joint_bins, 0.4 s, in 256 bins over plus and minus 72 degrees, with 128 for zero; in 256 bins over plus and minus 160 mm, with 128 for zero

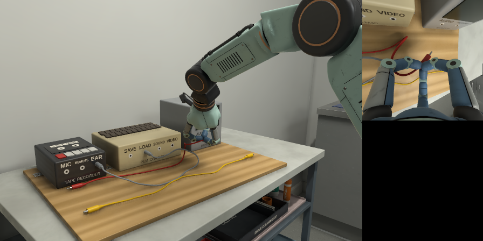R joints 4 18 85 -29 43 132, 610 -131 969, 39 -37 -84, -52 -85 14, 2, tips 0 -11 132, 5 2 130, -8 6 133. Torso joints 136. Base. Camera -69 505 1256, 76 -61 -24, -63 -78 0

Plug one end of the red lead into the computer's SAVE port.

120 120 143 137 105 92 0 128 129 128 128 128 128 128 128 128 128 128 128 128
